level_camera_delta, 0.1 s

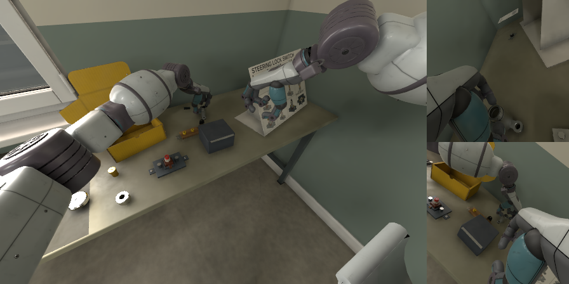R 144 281 402, 0 100 0, -67 -1 75, 13, tips 24 35 133, 26 82 135, 9 54 92. L -56 446 685, 3 100 4, -54 5 -84, 22, tips 24 -29 133, 25 -88 135, 9 -54 92. Base. Camera 483, 0 71 70, 100 0 0

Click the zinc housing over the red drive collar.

R500500500t500499500i500500500m500500500 L500501500500500500499t500499500i500501500m500500500 B500500500
